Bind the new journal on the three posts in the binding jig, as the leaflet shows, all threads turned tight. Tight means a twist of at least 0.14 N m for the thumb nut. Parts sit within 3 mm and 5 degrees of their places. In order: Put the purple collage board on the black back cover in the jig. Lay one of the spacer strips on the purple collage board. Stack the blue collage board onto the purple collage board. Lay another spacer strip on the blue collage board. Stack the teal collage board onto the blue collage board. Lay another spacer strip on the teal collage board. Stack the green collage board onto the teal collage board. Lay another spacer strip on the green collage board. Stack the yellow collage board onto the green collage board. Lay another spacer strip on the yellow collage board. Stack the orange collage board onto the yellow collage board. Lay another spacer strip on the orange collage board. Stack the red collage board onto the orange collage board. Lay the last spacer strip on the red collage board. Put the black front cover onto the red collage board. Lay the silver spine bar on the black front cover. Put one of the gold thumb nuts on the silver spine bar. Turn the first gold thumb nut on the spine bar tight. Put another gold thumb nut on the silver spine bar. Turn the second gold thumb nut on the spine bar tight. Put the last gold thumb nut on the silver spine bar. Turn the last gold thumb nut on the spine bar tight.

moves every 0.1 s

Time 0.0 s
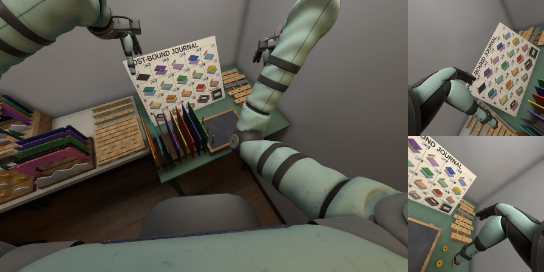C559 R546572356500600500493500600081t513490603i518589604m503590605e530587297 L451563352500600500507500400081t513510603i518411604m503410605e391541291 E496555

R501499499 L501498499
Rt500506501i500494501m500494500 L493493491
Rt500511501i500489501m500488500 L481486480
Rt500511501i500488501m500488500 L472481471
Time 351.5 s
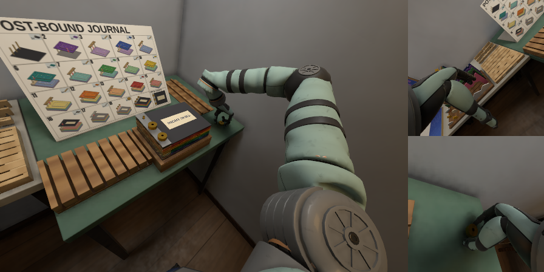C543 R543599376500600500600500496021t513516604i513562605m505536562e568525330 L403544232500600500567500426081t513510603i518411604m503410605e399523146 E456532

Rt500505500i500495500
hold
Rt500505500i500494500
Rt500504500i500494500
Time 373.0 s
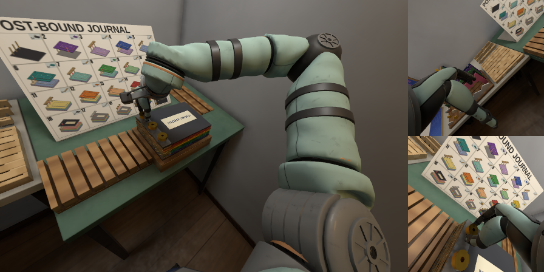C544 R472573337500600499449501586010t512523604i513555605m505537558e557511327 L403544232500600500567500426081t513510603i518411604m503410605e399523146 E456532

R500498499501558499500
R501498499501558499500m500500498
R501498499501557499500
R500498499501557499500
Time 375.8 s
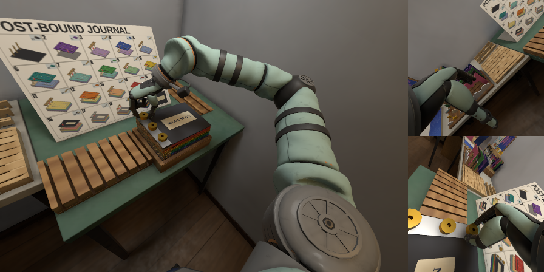C543 R471573337500600500402500481010t514524604i513555605m505538553e566532332 L403544232500600500567500426081t513510603i518411604m503410605e399523146 E456532

Rt501508498i501490498
Rt500503499i500497499
Rt500499500i500501500
R501498499500496500500t500499500i500501500
R501497499500476499500t500498500i500502500
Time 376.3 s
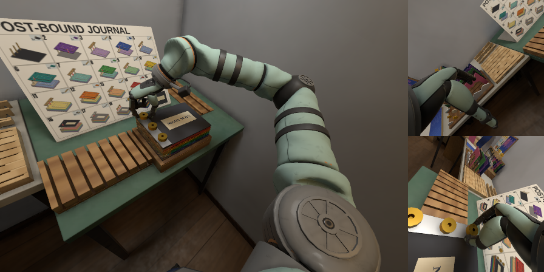C543 R471573338500600500404500474013t514522604i513558606m505538553e566532333 L403544232500600500567500426081t513510603i518411604m503410605e399523146 E456532

R501497499500455499500t500498500i500502500
R500498499500445500500
R500498499500443501500
R500498499500443501500
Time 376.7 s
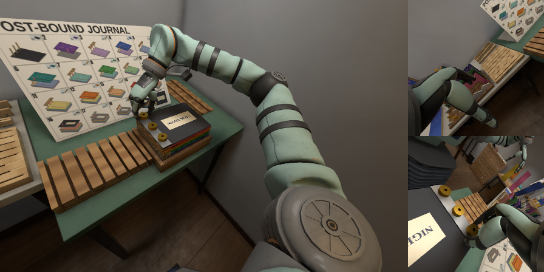C543 R471573337499600500453499411015t514521604i513560606m505538553e551535335 L403544232500600500567500426081t513510603i518411604m503410605e399523146 E456532

R500498498500443500500
R500498498501443499500
R500498498501443499500m500500501
R500498498501443500500t500499500m500499505
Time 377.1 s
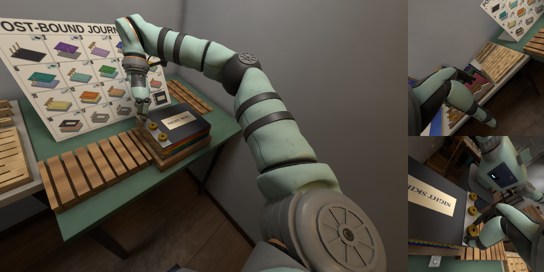C543 R471573337499600498537499407015t514521604i513560606m505538553e529528332 L403544232500600500568500426081t513510603i518411604m503410605e399523146 E456532

R501498498501444500500m500500505
R502498499502443500500t499499501m500500505
R502498499502443500500m500500502
R503498500502443499500t499499500m500500502
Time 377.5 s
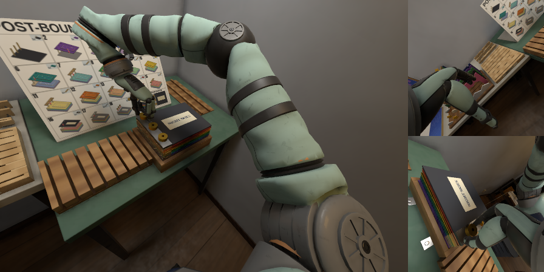C543 R471573337499600498595501468016t513519605i513560606m505537559e517516324 L403544232500600500568500426081t513510603i518411604m503410605e399523146 E456532

R503498501502443499500m500500502
R502498500502443500500
R502498500501443500500m500500502
R502498500500443500500m500500502
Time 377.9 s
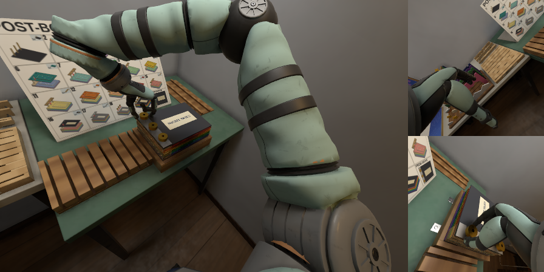C543 R471573337500600499585500552017t513519604i513560606m505537561e520507320 L403544232501600500567500426081t513510603i518411604m503410605e399523146 E456532

R501498500500444501500
R501499500500444501500
R502499500500444501500m500500501e541503512
R502498500500444501500
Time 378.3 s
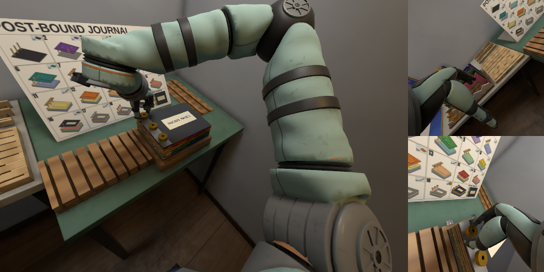C543 R471573337500600500516500599017t513519604i513560606m505537562e536505323 L403544232501600500567500426081t513510603i518411604m503410605e399523146 E456532

R502498500500444501500
R501499500499444501500
R501499501499444501500
R502500501499444501500
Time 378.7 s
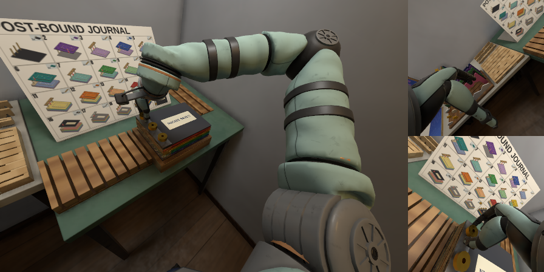C543 R471573337501600500435501576017t513519604i513560606m505537562e557511327 L403544232501600500567500426081t513510603i518411604m503410605e399523146 E456532

R502501501499449501500
R501499502499469502500
R500498502499490502500
hold
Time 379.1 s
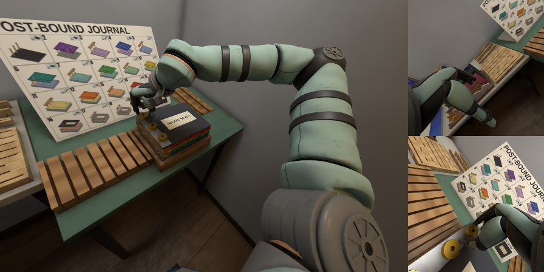C543 R471573337500600500411500545017t513519604i513560606m505537562e565516327 L403544232500600500567500426081t513510603i518411604m503410605e399523146 E456532

hold
R502499499t500502500i500496500
Rt500505500i500494500
Ri500494500
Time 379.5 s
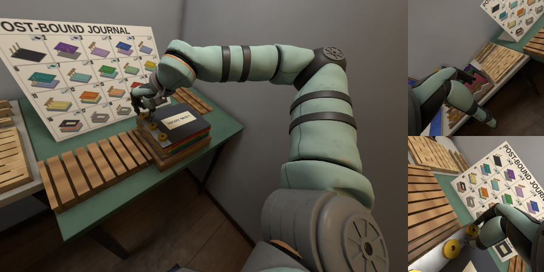C543 R471573337500600500411500546013t513521604i513557606m505537562e566516327 L403544232500600500567500426081t513510603i518411604m503410605e399523146 E456532

Rt500504500i500499499
Rt500499500i500497499
Rt501504499i501492498m500500499
Rt501509498i502487497m500500497
R501499499500505500500t501512497i502485496
R502499498500524499500m500500497
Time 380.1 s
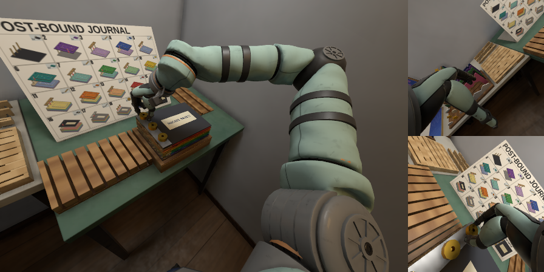C543 R471573337500600499412500548010t513523604i513555605m505537560e566516327 L403544232500600500567500426081t513510603i518411604m503410605e399523146 E456532

R502499498500544499500i501487496m500500497e472485499
R501499499500554500500
R501498499501557500500m500500497
R501498499501558499500
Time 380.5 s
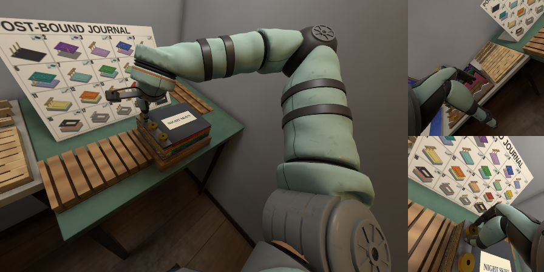C543 R472573337500600499468501595010t513523604i512555605m505537557e551509327 L403544232500600500568500426081t513510603i518411604m503410605e399523146 E456532

R500499499501558499500
R500499499501557499500m500500498
R501498499500557499500
R501498499500558499500
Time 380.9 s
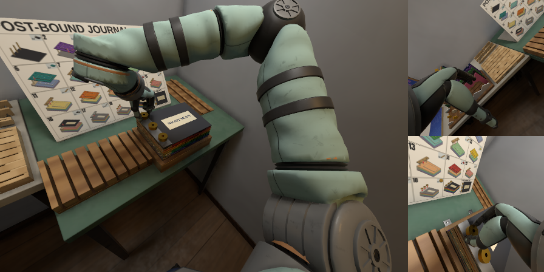C543 R472573337500600499552501585010t512523604i513554605m505537555e531506323 L403544232500600500568500426081t513510603i518411604m503410605e399523146 E456532

R501499499501558499500t502512497m500501498
R501499499501557499500
R501499499500557500500
R501499499500557500500
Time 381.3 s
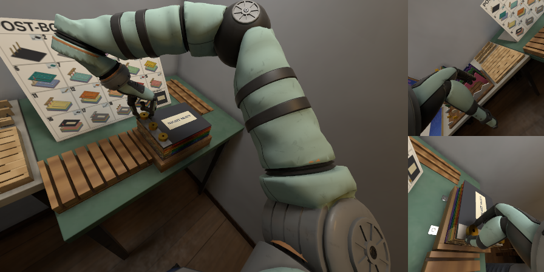C543 R472573337500600499599500515011t512523604i513554605m505538553e518510321 L403544232500600500568500426081t513510603i518411604m503410605e399523146 E456532

R500499499500557500500
R500499499500556500500
R501499500500556500500
R501499500499556500500
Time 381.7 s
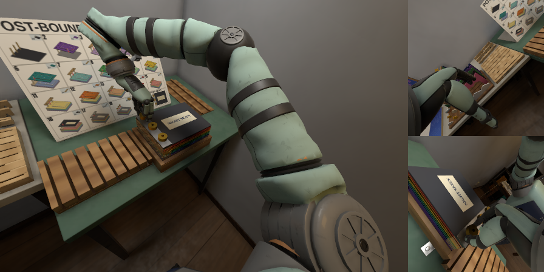C543 R471573337500600500575500434011t512523604i513555605m505538553e519519326 L403544232500600500567500426081t513510603i518411604m503410605e399523146 E456532

R502499500499556500500
R502499500500557500500
R502499500500557500500
R502499500500557501500
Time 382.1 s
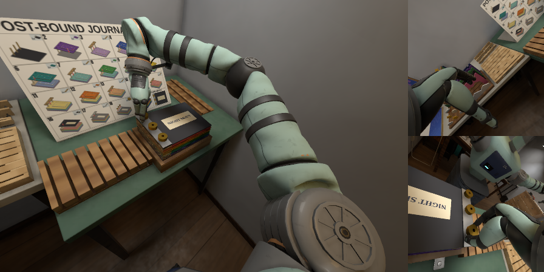C543 R471573337501600500500500400011t512523604i513555605m505538553e535531334 L403544232501600500567500426081t513510603i518411604m503410605e399523145 E456532

R502499500500557501500
R502498500500557501500
R502498501500558501500
R502498500500558502500
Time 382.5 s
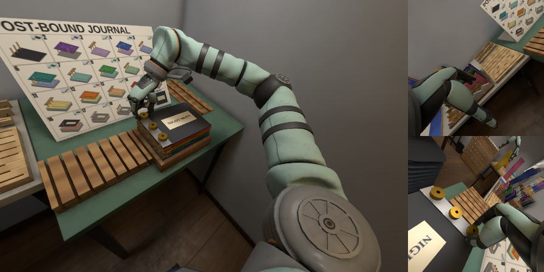C543 R471574337502600500424502435010t511523604i512555605m505538553e556536335 L403544232501600500567500426081t513510603i518411604m503410605e399523146 E456532

R502498500500553502500
R501497499500532502500
R501498499500511502500
hold
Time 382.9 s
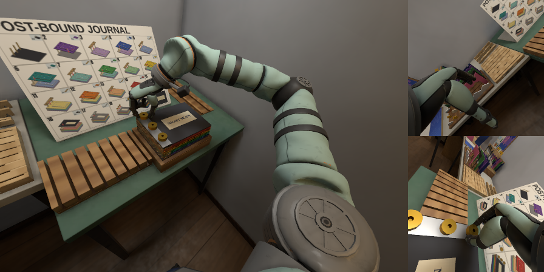C543 R471573337500600499402500481010t512524604i512555605m505538553e566534333 L403544232500600500567500426081t513510603i518411604m503410605e399523146 E456532

hold
Rt502508498i501490498
Rt501503499i501497499
Rt500499500i500501500
R501498499501496500500t500499500i500501500
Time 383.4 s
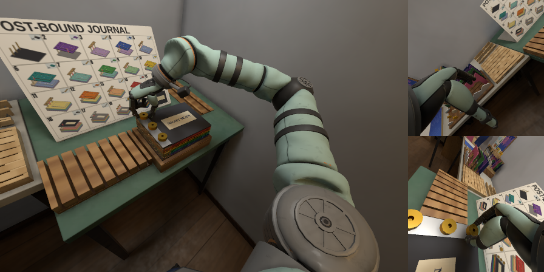C543 R471573337500600499402500480012t512523604i512557606m505538553e566534333 L403544232500600500567500426081t513510603i518411604m503410605e399523146 E456532

R501497499501476500500t500498500i500501500
R501497499500455500500t500497500i500502500
R500498500500446500500
R500498499500443500500i500501499
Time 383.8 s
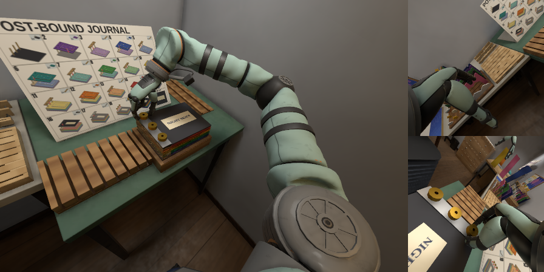C543 R471573337500600500435500424016t512520604i512559606m505538553e556536335 L403544232500600500568500426081t513510603i518411604m503410605e399523146 E456532

R500498498500443500500
R500498498500443500500m500499502
R500498498501443500500m500499505
R500497498501443500500t501500500m500498506
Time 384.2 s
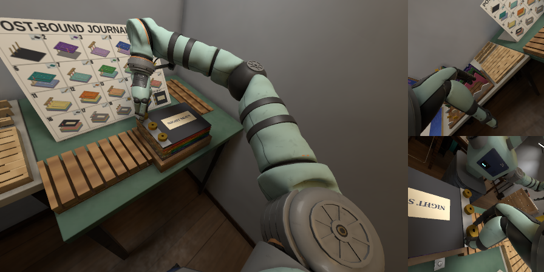C543 R471573337499600499516499401016t512520604i512560605m505537556e535532334 L403544232500600500568500426081t513510603i518411604m503410605e399523146 E456532

R501497498501443499500m500499506
R501498498502443499500t501499500m500500505
R501498499502443500500m500500502
R502497500501443500500m500500502
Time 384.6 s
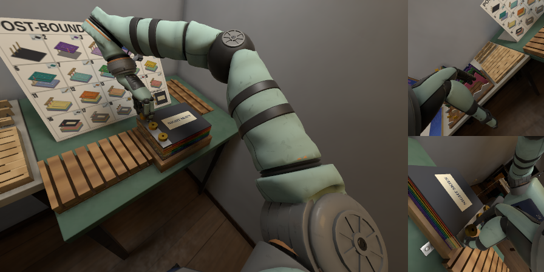C543 R471573337499600499586500448016t513519604i512560605m505536561e519519326 L403544232500600500568500426081t513510603i518411604m503410605e400523146 E456532

R503498500501443499500m500501501
R503498500502443500500
R502498500502443500500
R502498500501443500500m500500501
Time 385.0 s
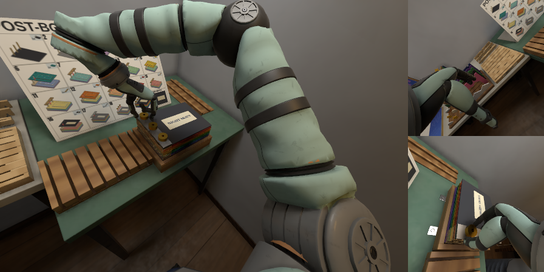C543 R471573337500600499595500532017t513519604i512560605m505537562e518509321 L403544232501600500567500426081t513510603i518411604m503410605e399523146 E456532

R502498500500443500500
R501498500500444501500
R501499500500444501500
R502499500500444501500e541503512
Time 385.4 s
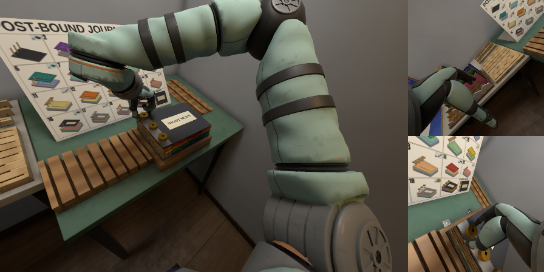C543 R471573337501600499536500593017t513519604i512560605m505536562e531504322 L403544232501600500567500426081t513510603i518411604m503410605e399523146 E456532

R502498500500444501500
R502498500500444501500
R501499500499444501500
R501499501499445501500
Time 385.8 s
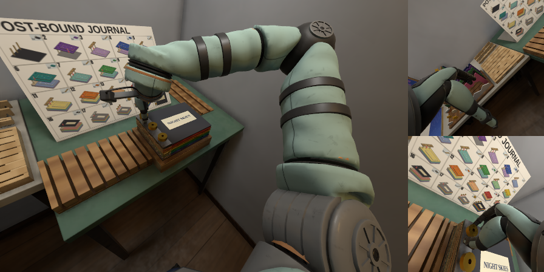C543 R471573337501600500453501588017t513519604i512560605m505536562e552509327 L403544232501600500567500426081t513510603i518411604m503410605e399523146 E456532

R502500501499445501500
R502501501499448501500
R501499502499468502500
R500498501499490502500
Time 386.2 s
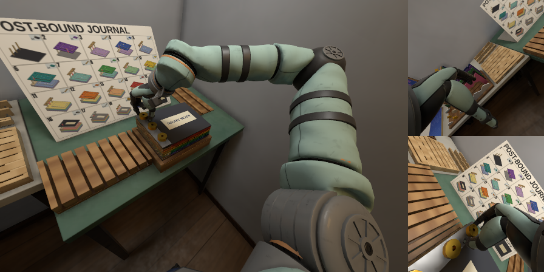C543 R471573337500600500411500545017t513519604i512560605m505536562e565516327 L403544232500600500567500426081t513510603i518411604m503410605e399523146 E456532

hold
hold
R501498500t500502500i500499500
Rt500504500i500496500
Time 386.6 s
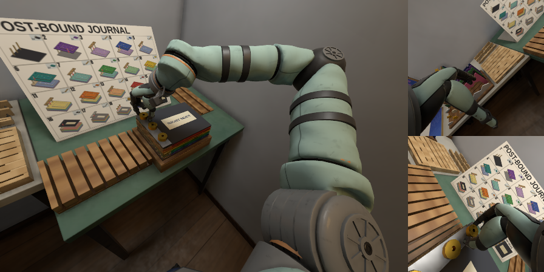C543 R471573337500600500411500545016t513519604i512560605m505536562e566516328 L403544232500600500567500426081t513510603i518411604m503410605e399523146 E456532

hold
R501499500t500504500
Rt500503500i500501500
Ri501497500
R501499500500501500500t500507498i501492498m500500498
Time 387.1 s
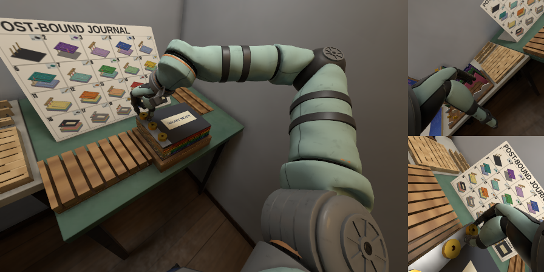C543 R471573337500600500411500546012t513522604i513557605m505536562e566516328 L403544232500600500567500426081t513510603i518411604m503410605e399523146 E456532

R501499500500504500500t501509498i502490498m500500497
R501499499499521500500i501491498
R501499499499540499500i501492498m500500497e476486499
R500498499500549499500t501506499i500494499m500500497
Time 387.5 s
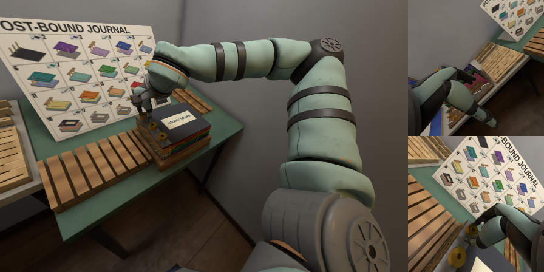C543 R471573337500600498437502577010t513523604i513556605m506537559e561513327 L403544232500600500567500426081t513510603i518411604m503410605e399523146 E456531

R500498499501552499500t501508498i501493498
R500499499501553499500t502509498i501492498m500500497
R501498499501553499500t502511497i501491498
R501498499501552499500t503512497i501490498m500500497
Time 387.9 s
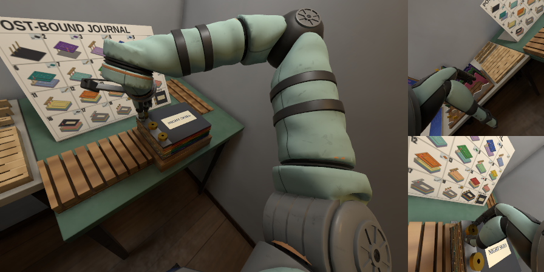C543 R472573337499600498510502599010t512523604i513555605m506537556e543507326 L403544232500600500568500426081t513510603i518411604m503410605e399523146 E456532

R501499499501552499500t503513496
R501498499501552499500i501490497
R501498499500552499500m500501499
R501499500500552499500
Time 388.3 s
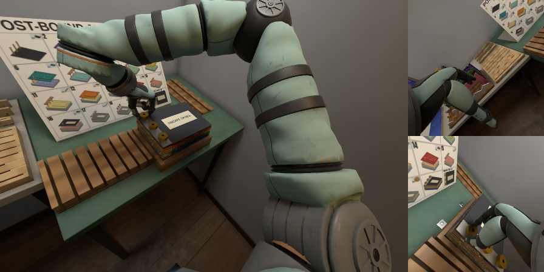C543 R472573337500600499578501562010t512523604i513555605m506537554e526506322 L403544232500600500568500426081t513510603i518411604m503410605e399523146 E456532

R501499500500551499500
R501498500500551499500
R501498500500548500500
R501499500500530500500
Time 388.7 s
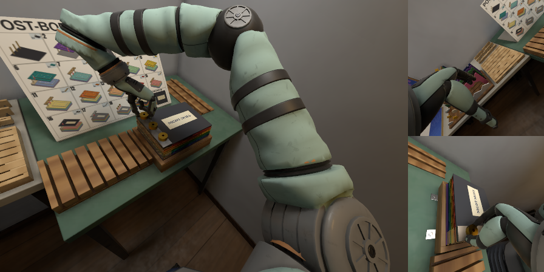C543 R471573337500600499600500496010t512524604i513556605m506538553e517511321 L403544232500600500567500426081t513510603i518411604m503410605e400523146 E456532

hold
R502498499
Rt505511497i501489497m500500499
Rt505515496i501486496
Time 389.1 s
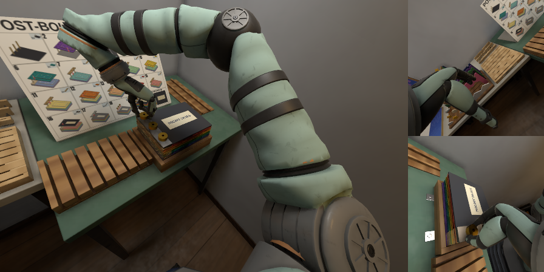C543 R471573337500600499600500492010t512524604i513555605m506538553e517512321 L403544232500600500567500426081t513510603i518411604m503410605e400523146 E456532

Rt506525490i504476490m500500501
R502498500500501500500t507532485i506470485m500500501
hold
Rt507533484i506470485m500500499
hold
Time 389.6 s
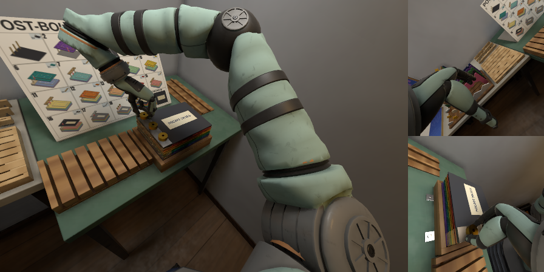C543 R472573337500600499600500492009t512524604i513554605m506537553e517512321 L403544232500600500567500426081t513510603i518411604m503410605e400523146 E456532

R502499499500502500500
R502499499500508500500
R502498500500515500500
R502498500500518500500
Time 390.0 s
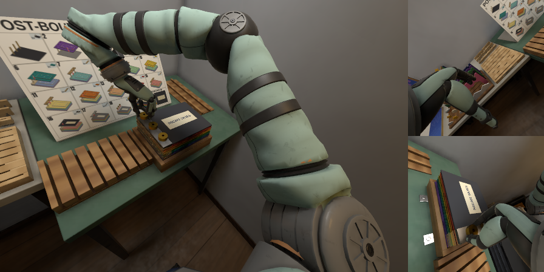C543 R472573337500600499597500477009t511525604i513555605m506537553e516513321 L403544232500600500567500426081t513510603i518411604m503410605e400523146 E456532

R502499500500519500500
R502499500500519500500
R502498500500520500500t511533484
R502498500500520500500
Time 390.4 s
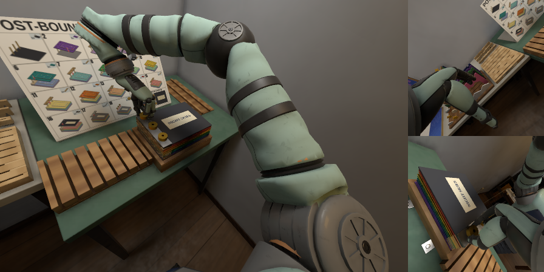C543 R472573337500600499586499450008t507525603i514554605m506537552e517516323 L403544232500600500567500426081t513510603i518411604m503410605e399523146 E456532

R503499500500519500500
R503498500500519500500t515532484
R503498500500519500500
R503499500500520500500
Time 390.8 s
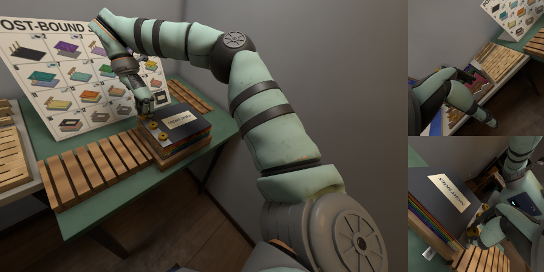C543 R472573337500600499569499428008t506525603i514554605m506537552e520520326 L403544232501600500567500426081t513510603i518411604m503410605e400523146 E456532

R503498500500519500500t517533484
R503498500500512501500
R503499500500504501500t519533483
hold
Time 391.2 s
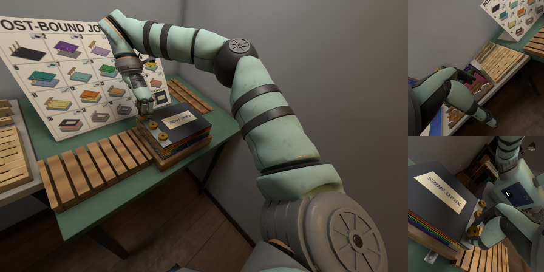C543 R472573337500600499558499419008t504525603i515553605m506537552e523522328 L403544232500600500567500426081t513510603i518411604m503410605e400523146 E456532

R502498500t521534483
R502498500
Rt515527489i502476489
R501498499t507509498i500492498
R499498498t500499500i499501500
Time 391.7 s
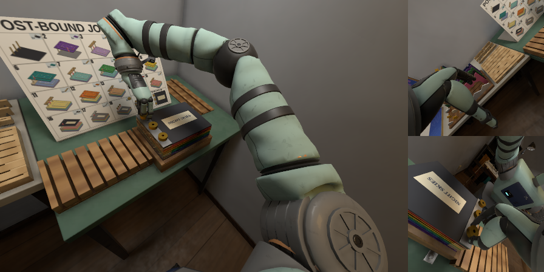C543 R472573337500600499558499419008t504525603i516554605m506537552e523522328 L403544232500600500567500426081t513510603i518411604m503410605e400523146 E456532

R498499497t500498500i499501500
R496499495t500498500i499501500
R495498494t500498500i500501500
R494498494t501493500i499505500m500500502
